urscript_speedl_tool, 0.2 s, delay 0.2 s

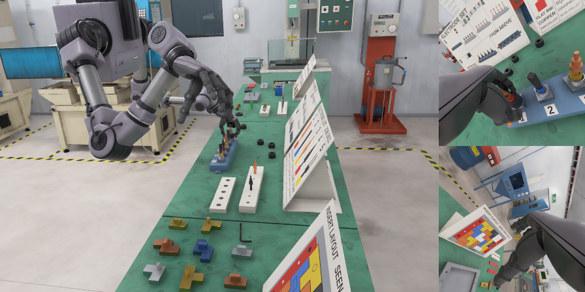R -46 223 727, -9 82 -57, 89 -19 -41, 96, tips 15 -12 123, 26 105 124, 5 106 125, -16 106 122, -40 102 103. L 17 604 1631, -1 100 0, -100 -1 -4, 39, tips 16 -21 124, 23 -75 126, 5 -74 125, -11 -40 63, -27 -39 56. Base. Camera 666, -2 38 93, 100 6 0

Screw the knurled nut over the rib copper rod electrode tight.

speedl(in_tool([0.000, 0.000, 0.000, 0.00, 0.00, 0.00]), a=5) # right
rq_move(0) # right
set_thumb([0.000, 0.000, 0.000]) # right
set_index([0.000, 0.000, 0.000]) # right
set_middle([0.000, 0.000, 0.000]) # right
set_ring([0.000, 0.000, 0.000]) # right
set_little([0.000, 0.000, 0.000]) # right
speedl(in_tool([0.002, 0.000, -0.002, 0.00, 0.03, -0.55]), a=5) # left
rq_move(183) # left
set_thumb([0.002, -0.008, -0.004]) # left
set_index([-0.001, 0.011, 0.000]) # left
set_middle([0.000, 0.010, 0.000]) # left
set_ring([0.000, 0.000, 0.000]) # left
set_little([0.000, 0.000, 0.000]) # left
set_base([0.000, 0.000, 0.00])
